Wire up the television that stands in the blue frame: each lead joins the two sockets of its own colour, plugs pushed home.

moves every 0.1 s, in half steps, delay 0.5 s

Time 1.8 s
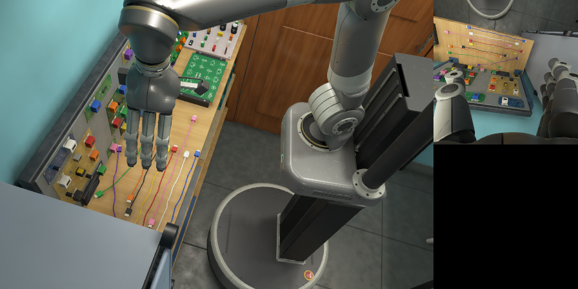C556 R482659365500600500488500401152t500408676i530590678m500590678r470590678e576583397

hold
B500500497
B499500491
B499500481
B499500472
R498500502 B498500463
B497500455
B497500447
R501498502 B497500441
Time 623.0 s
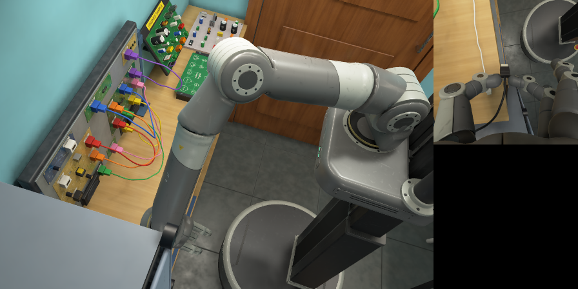C556 R497762348510593537590507457010t500480658i530594677m500514660r470594676e522617370

R451466499517438506500t500508496m500487493e509478495
R449474500518444508500t500509495m500486492
R441480502519450512500
R434482501520452514500
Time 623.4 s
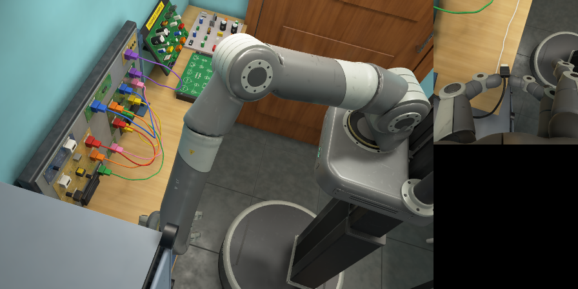C556 R488753348491589546600508504010t500480658i530595676m500514660r470595676e524612367

R430484500519454517500
R429488505519458517500e495514498
R434494511517466517500e492518503
R436498517515476518500e490526502
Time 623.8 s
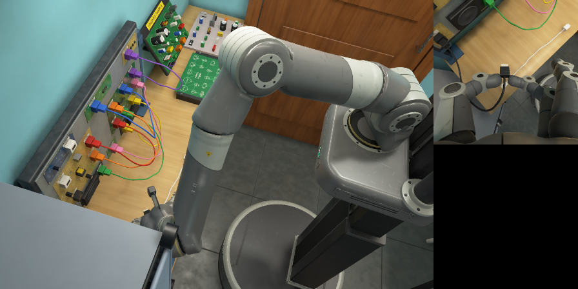C556 R476745348464581546585508552010t500480659i530595677m500514660r470595676e526607364

R440502518513480519500
R446504520513484517500
R454506519509488514500
R462504518508490510500
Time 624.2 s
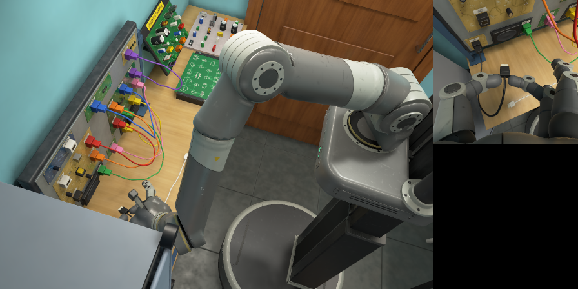C556 R461741348440569541560505580010t500480659i530595677m500514660r470595676e526608363

R470502517507490506500
R476500515506492504500t500508495m500488493
R483500513503494503500t500505497i500499500m500492496r500499500
R490500508503496501500m500493496
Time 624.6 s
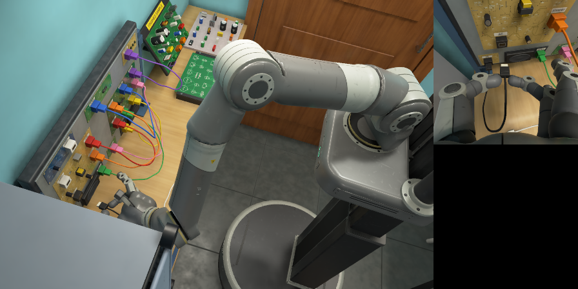C556 R447741351426556537546502589010t500480659i530595677m500514660r470595676e524614362

R495500504
Rr500501500
Ri500501500
hold
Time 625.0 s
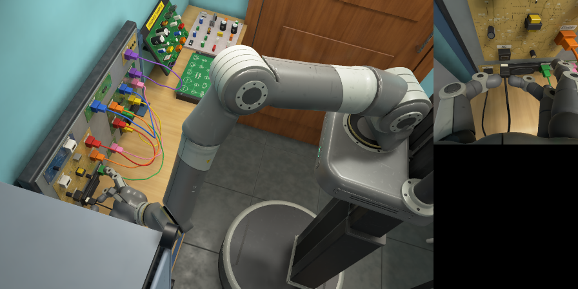C556 R439741355420550534539499592010t500480658i530595677m500514660r470595676e522618363

hold
R496500501498500501500
R492498503
R491498503
R492498503
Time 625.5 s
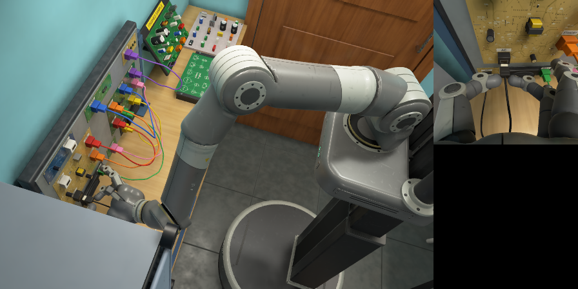C556 R438741356419549533537499593010t500480658i530595676m500514660r470595676e522618364

R496500501
R498500501
hold
hold
R500500500500496500500
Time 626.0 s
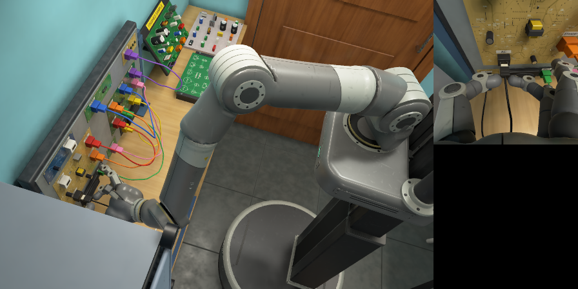C556 R436741356419549533537499593010t500480658i530595677m500514660r470595676e522618365

R500500500500494500500
R496500501
R494500502
R492500503
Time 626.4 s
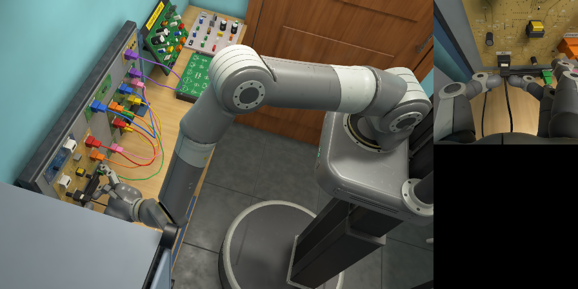C556 R436741357419549533537499593010t500481658i530595677m500514660r470595676e522618365

R491498503m500492496
Rt500506497m500490495
R493498505m500489494
Rt500507496m500487493
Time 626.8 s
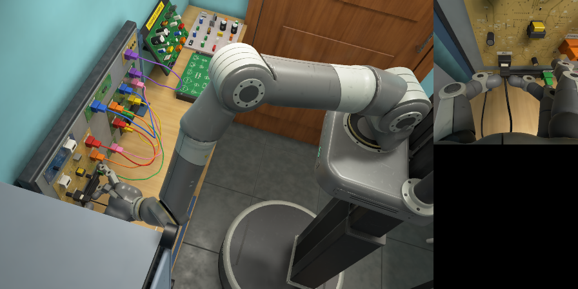C556 R436741356419549531535499594010t500481658i530595677m500514660r470595676e522618365

Rt500508496m500486493
Rt500511494i500502499m500482490r500502499
R491498505t500517490i500504498m500473482r500504498
R488498507t500521487i500502499m500467476r500502499
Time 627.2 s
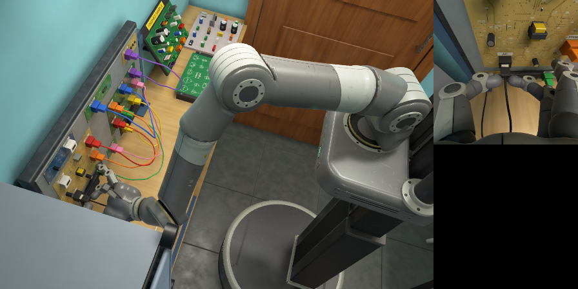C556 R435741356419549530535499594010t500481658i530595677m500515660r470595676e522618366

R486498507
R482496509t500522486i500498501r500498501
R481496511m500467476
R479496512
hold
R481496511
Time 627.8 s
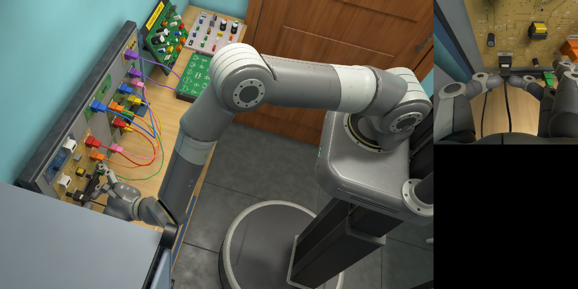C556 R435741356419549530535499594010t500481658i530597675m500515660r470597675e522618366

hold
hold
R480494514
R478494516
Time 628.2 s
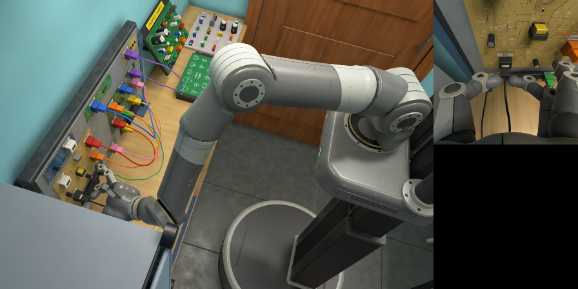C556 R434742357419550530534499594010t500481658i530596676m500515660r470596676e522619366

R475494520
R471494521
R468492522
R473494518
R471494521
R468492522
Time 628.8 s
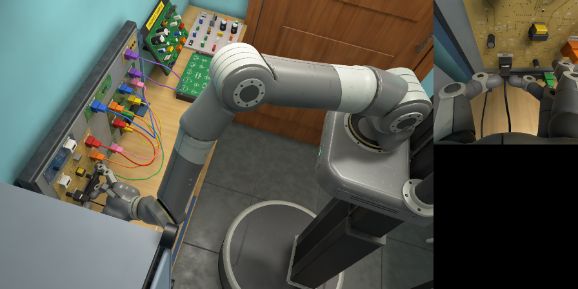C556 R434741357419550530534499594010t500481658i530596676m500514660r470596676e522618366

hold
hold
R475494518t500519488i500498501m500470480r500498501
R481496513t500516491i500497501m500475485r500497501
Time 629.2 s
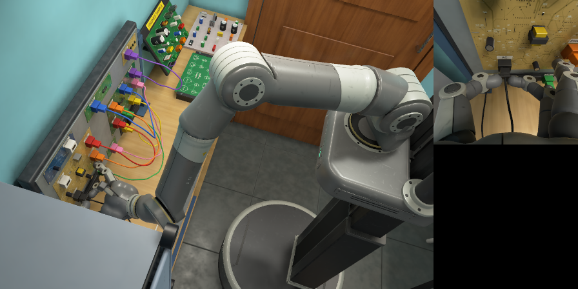C556 R433741357419550530534499594011t500481658i530596676m500515660r470596676e522618367

R488496509t500513493m500480489r500497501
R492498503499502503500t500510495m500484492
R494498502492502507500t500509496m500486493r500501500
R495500504487502511500t500508496i500501499m500487494
R495500504486502514500t500507496m500488494
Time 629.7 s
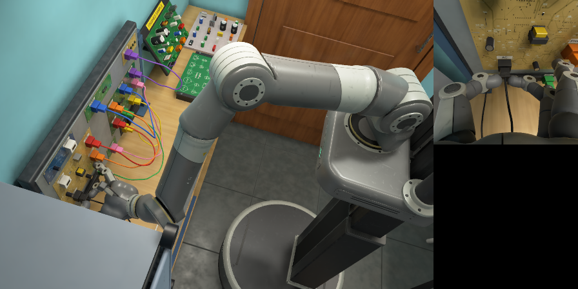C556 R433741357418550530534499594011t500481658i530595676m500515660r470595676e522618367

R494500502486502514500i500502499m500489495
R494500500490502508500t500507496m500490495
R494500502495500504500r500500499
hold
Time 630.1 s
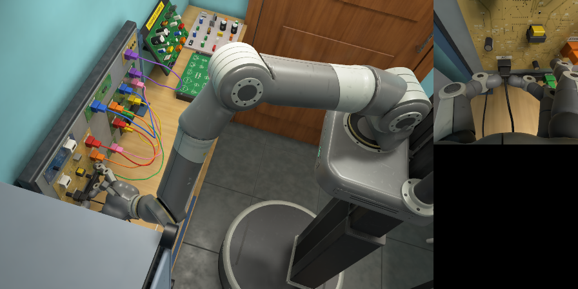C556 R433741357417548529535504594011t500480658i530592677m500514660r470593677e521619367

Rt500506497m500490496
R500500500500500500500
hold
hold
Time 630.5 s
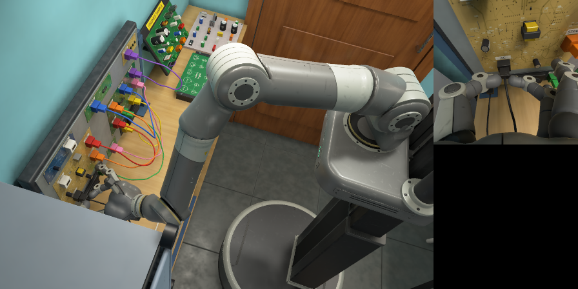C556 R433741357414544526535514593011t500480658i530594676m500515660r470594677e521621369

hold
R500500500500500500500
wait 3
Rm500491496
Rt500503499m500496498
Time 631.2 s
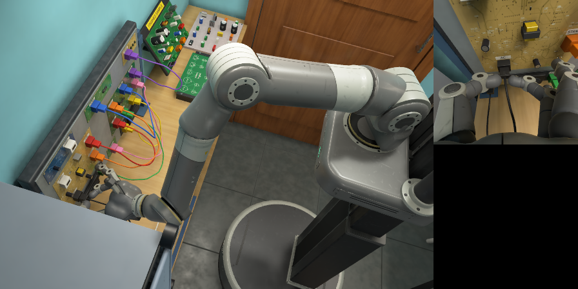C556 R433741357413543525534513593011t500480659i530594676m500515660r470594676e521621369

Rt500499500m500500501
Rt500498500m500502500
Rt500497500m500503500
Rt500496500m500504500
Rt500498500i500504498m500504500r500504498
Ri500513494r500512494
Rt500501499i500517491r500516491
R502496499494502500500i500516490r500521488
R507492495485506501500i500515489r500515491
R515488488482506502500t500501500i500514490m500500499r500511492
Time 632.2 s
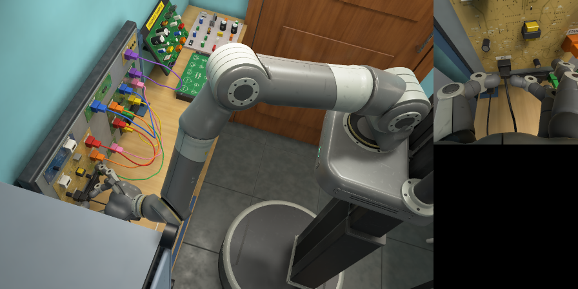C556 R433741357413543525534514593017t500477659i530594676m500518661r470594676e521621369

R523486481481506501500r500508494
R526484471486502497500i500506495
R526484465495496491500
R530486459500494487500
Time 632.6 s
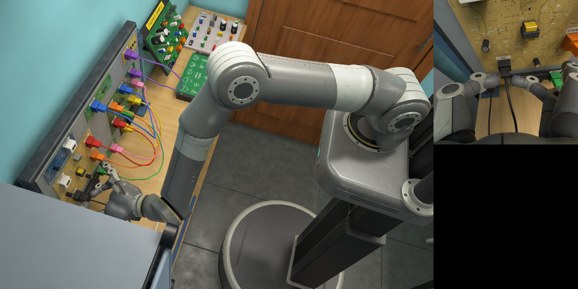C556 R434741357414544525535517592019t500477658i530612667m500520661r470614666e521621369

R533484456503492486500r500501499
R545482460505490485500
R560478467506490483500
R571474474508492482500
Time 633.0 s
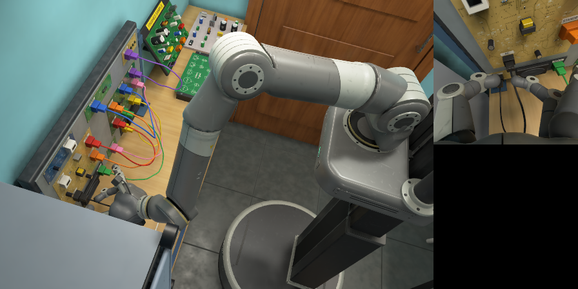C556 R439738352415548522538527588018t500478658i530624658m500520660r470624658e522616371

R578474474510492481500
R568480477511492483500
R550486484508494486500
R529492492505498492500
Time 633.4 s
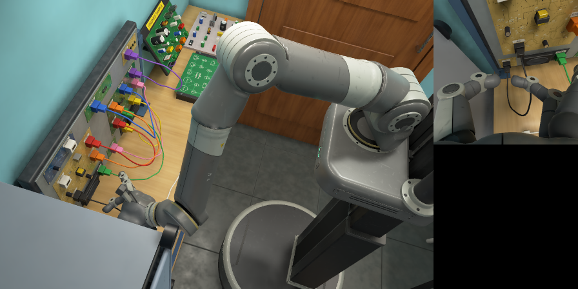C556 R448734343419556518535521592018t500478658i530624657m500520660r470625657e525608368

R510496498
R502500499
hold
Rt500499500m500501500
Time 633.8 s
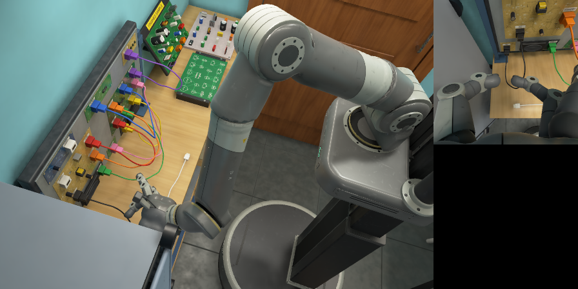C556 R462730338425564517531511595018t500478658i530624657m500520660r470625657e531596364

R509500507500502494500t500497500m500503500
R519502517499506485500
R531504533499510479500e508478527
R546510551498516471500e509476535
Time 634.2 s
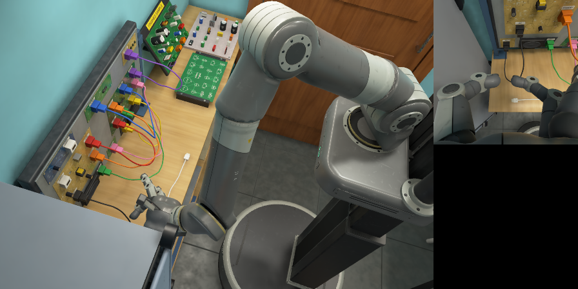C556 R466729336427566518530507595018t500478658i530624657m500520660r470625657e533593363

R556518565495520468500e510476539
R561524574492524467500e508480546
R561528584491530469500e504488552
R558532588490534474500e498498554
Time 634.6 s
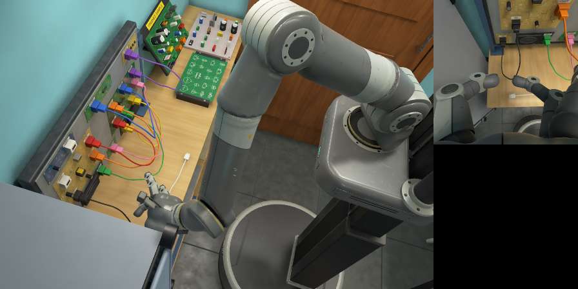C556 R469729339433572520534505594023t500476658i530624657m500522660r470625657e534592364

R556538588489538476500e495506555
R551540588489540481500e494510560
R547542589487542483500
R546544592486546486500
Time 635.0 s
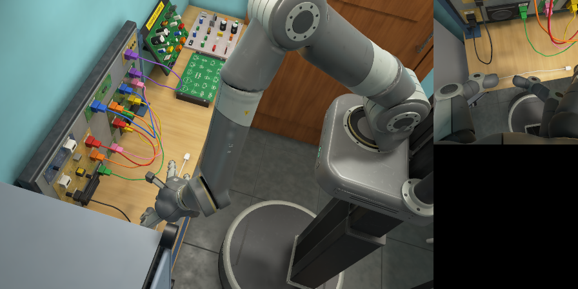C556 R482734354455586526550500587024t500475658i530624657m500523660r470625657e536586373

R542544591486548490500
R539548590484550491500
R536550591485552493500e499534585
R531552591483554495500e503538590
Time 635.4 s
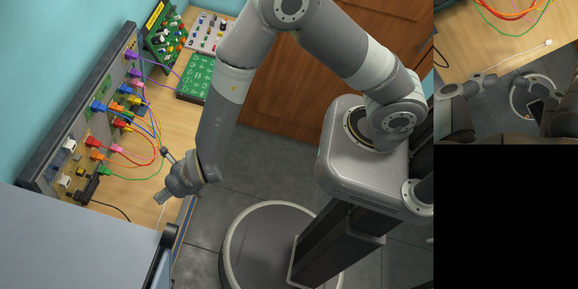C556 R495742374478594527573497569024t500475658i530624657m500523660r470625657e535587386

R527554590482556498500e509544595
R519556587482556498500e516554601
R509556576483552500500e521558599
R495556563484546502500
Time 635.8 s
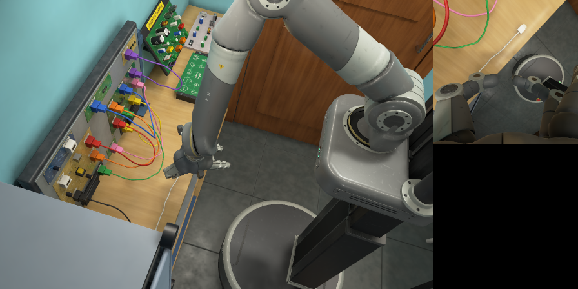C556 R504753394495598521593497537024t500475658i530624657m500523660r470625657e534592401

R489550545488536502500
R484538527492522501500
R487522511496510501500
R495510504
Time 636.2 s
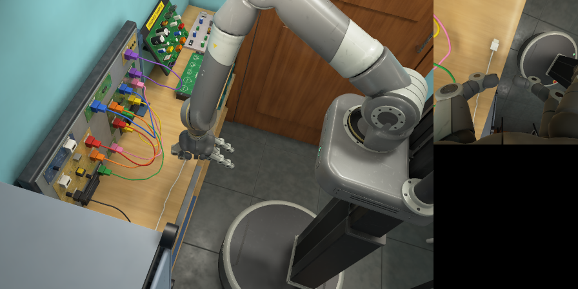C556 R510766413503600508600497494024t500475658i530624657m500523660r470625657e536602422

hold
hold
R498500501
R494510500
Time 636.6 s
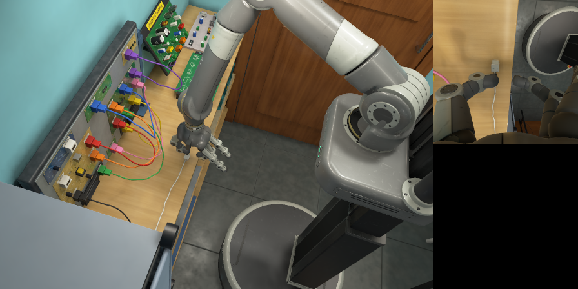C556 R507776422504600499596496471024t500475658i530624657m500523660r470625657e540615438

R489520498500502500500
R484528497500504500500
R483530500500504500500
R489528500
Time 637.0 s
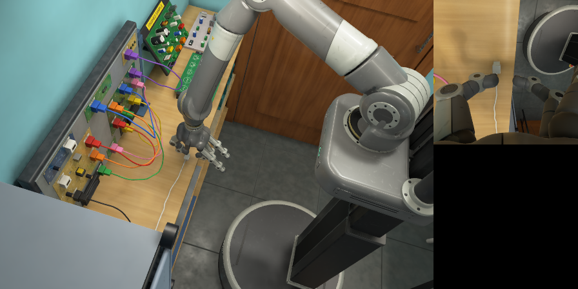C556 R507776422503600499596497471024t500475658i530624657m500523660r470625657e540616438

R492524501
R494518502
R496514501
R496508501
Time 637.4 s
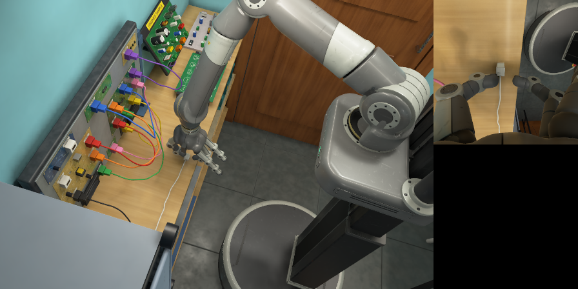C556 R504781422503600499595497469024t500475658i530624657m500523660r470625657e538621438

Rt500498501
hold
Rt500497502
Rt500502502m500497501
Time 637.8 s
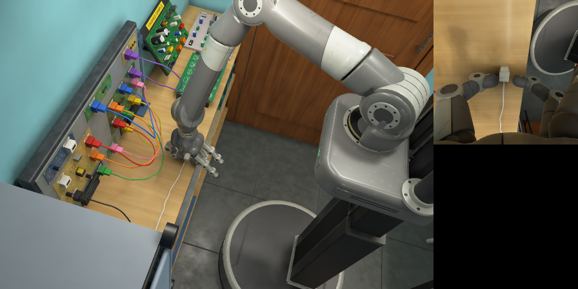C556 R502786422503600499595496469023t500476657i530624657m500523660r470625657e537626438

Rt500503502m500496501
Rm500496501
Rt500503501m500495500
Rt500503501m500495500
Rt500498501m500499500
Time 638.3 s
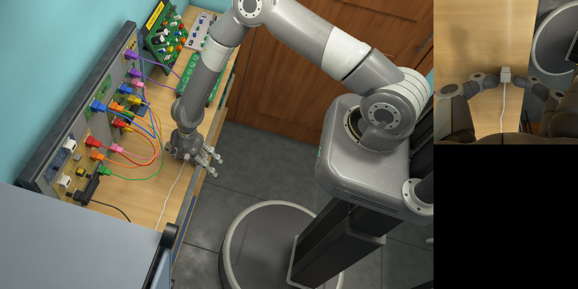C556 R502786422503600499595497469023t500477656i530624657m500523659r470625657e537627438

Rt500499500i500498502m500498499r500498502
Rt500501499i500493506m500495497r500493506
R504504499t500503499m500494497
R504498499i500492506r500493506
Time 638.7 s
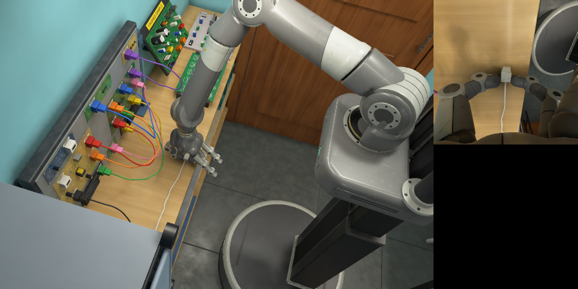C556 R501786422503600499595497469016t500479657i530624657m500519660r470625657e537627438

R504492499t500504500i500492506m500494498r500492506
R506480498t500504499i500492506r500492506
R509472497i500492505m500493498r500492506
R513472495t500505498i500492505m500493497r500492505
R514474497i500492505r500493504
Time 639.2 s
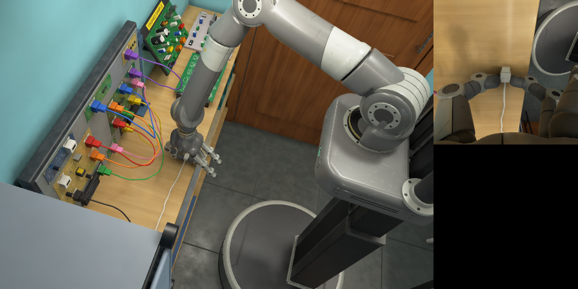C556 R502786422503600499595497469014t500479656i530620661m500517659r470620661e537627438

R509484497i500492505r500496502
Ri500492505r500495503
Ri500494503r500494503
hold
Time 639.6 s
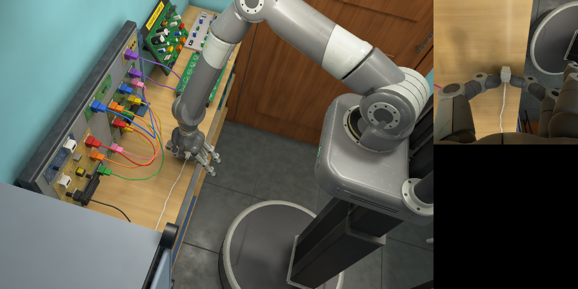C556 R503783422503600499595497469014t500480657i530612667m500516660r470612667e538623438

hold
R502500499501500502500t500503499i500498501m500494497r500496501
R502502499501500504500i500497501m500495498r500496501
R504502501503500508500i500499500r500498501
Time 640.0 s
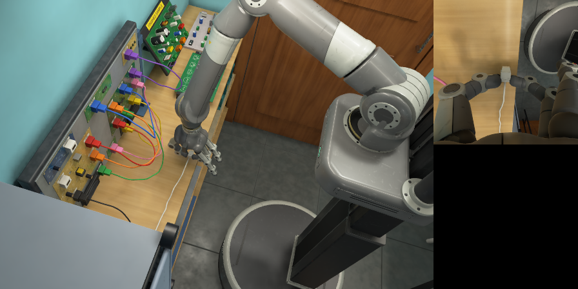C556 R505779421503600499595497469013t500480657i530601674m500516660r470605672e538619437

R508504499503500509500i500501499r500501500
R512510493505498507500t500502499i500504498m500495498r500503499e456484416
R512512493505498507500i500505498r500504498
R504500499503500509500i500505498m500496498r500504498
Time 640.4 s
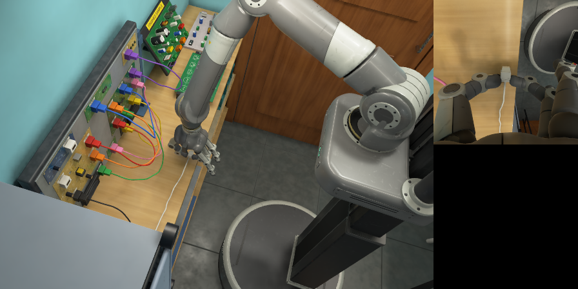C556 R505779421503600499595497469013t500480657i530597675m500516660r470599675e538619437

R508496497501500508500i500504498r500504498e458498366
R516502492502500506500r500504498e465518368
R508502499503500509500i500502498e471532357
R498498501505498515500i500502499e482534368
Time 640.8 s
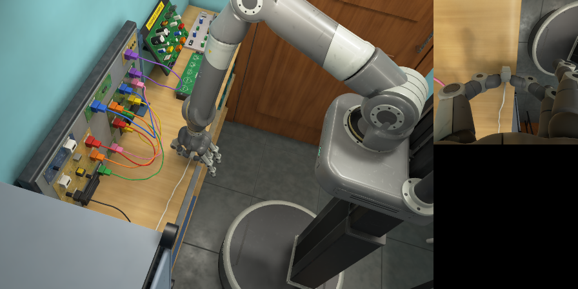C556 R507781421497600501595503469013t500480657i530597675m500517660r470597675e532616426

R502500499506496517500i500502499r500502499
R509504501506498517500
R515506499507498519500
R516508496508498521500
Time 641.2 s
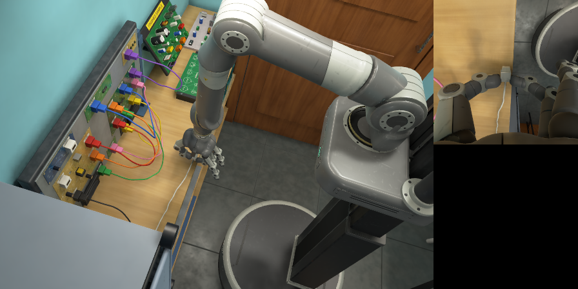C556 R509781419491600502595509469014t500480657i530602673m500517660r470602673e522616397

R517510494508498523500
R515512495507498519500
R512512498505498513500
R506514500503498508500
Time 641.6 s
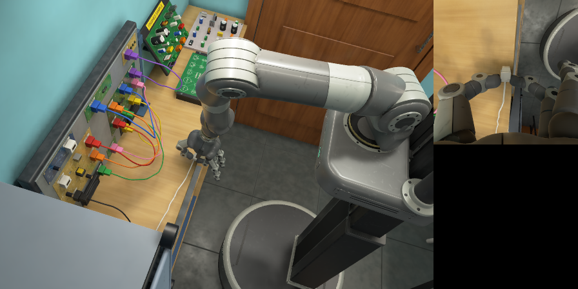C556 R509781420481598505594520471014t500480657i530604672m500517660r470604672e519624374

R500514500
R496514499
R496514501
R496512501
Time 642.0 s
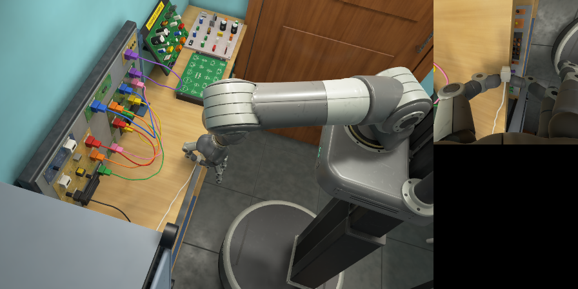C556 R512783419464593510589537475014t500480657i530604672m500517660r470604672e520636360

R494510502
R494510502
R496508499
R500498500
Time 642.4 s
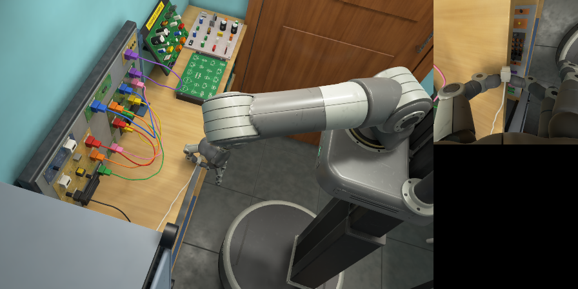C556 R512786419461591511588541476014t500480657i530604672m500517660r470604672e520641358

R506484498
R506482498
hold
R502498499
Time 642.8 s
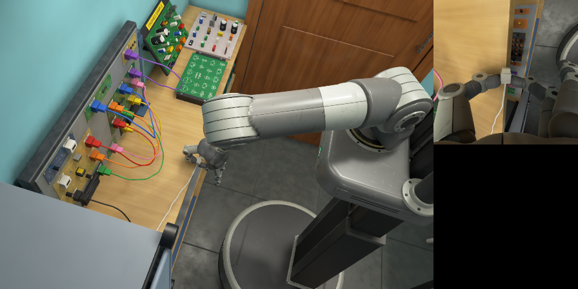C556 R512788419461591511588541476013t500480656i530604672m500517659r470604672e520643359

hold
hold
R500492500t500504499i500499500m500493497r500499500
R499482498i500496502m500492496r500496502
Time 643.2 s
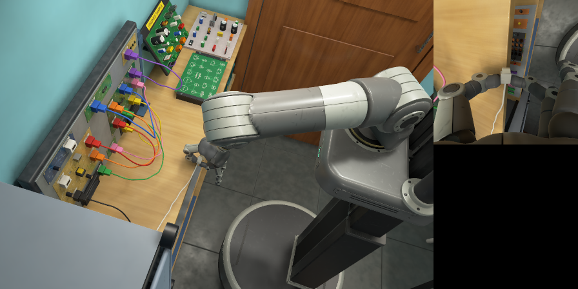C556 R512785419461591511588541476014t500480657i530604672m500517660r470604672e520640358

R499468496t500505498i500494503r500494503
R496456495i500494503r500494503
R495444491i500494503r500494503
R491434488502496495500
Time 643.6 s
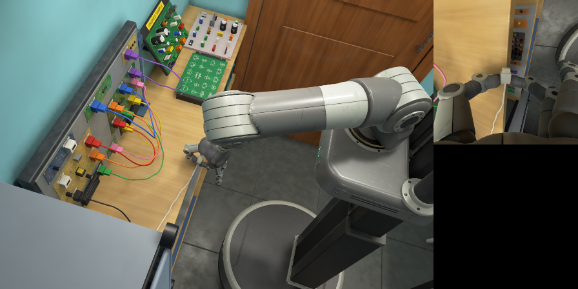C556 R512785419461591511588540476014t500480657i530604672m500517660r470604672e520640358

R486424486505492490500
R482414481508490486500
R481410477511488483500
R476410470511486483500
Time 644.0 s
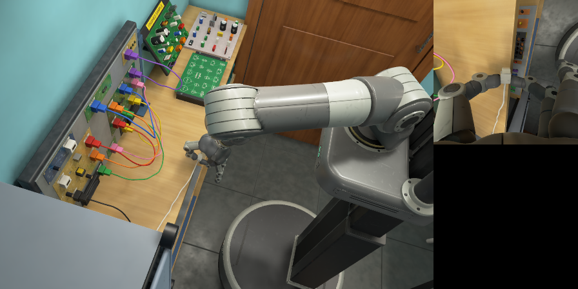C556 R512780418461591511588540476013t500480657i530600674m500516660r470600674e521633358

R474414465513484483500
R472420457515482484500
R467424450519480487500
R462426442519476489500
